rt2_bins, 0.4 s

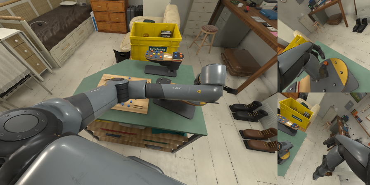R 505 -335 1282, 0 0 -100, 100 0 0, 96, tips 17 -13 122, 29 106 123, 6 107 125, -18 107 121. L 574 -146 909, 1 1 -100, -99 14 0, 8, tips 17 -29 107, 25 -63 109, 6 -44 74, -13 -40 66. Base. Head 21 53. Camera 120 27 1365, 57 22 -79, 36 -93 0

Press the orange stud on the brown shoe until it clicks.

0 128 128 128 128 128 128 0 128 128 128 128 128 128 128 128 128 128 128 128 128 128 130 128 128 128 244 128 125 128 127 132 128 128 128 128 128 128 128 128 128 128 128 128
